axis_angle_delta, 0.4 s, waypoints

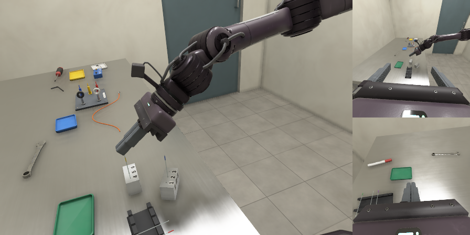R 694 198 111, 62 48 -62, 61 -79 1, 0. L 356 494 322, 71 -66 -24, -69 -71 -11, 110. Camera 430 529 397, 33 -81 -49, -94 -33 -9

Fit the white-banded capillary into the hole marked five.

right position: 0.0 0.0 -2.0; gripper: 0.2
left position: 0.0 0.0 0.0; rotation: 0.71 -0.71 0.04 0.1
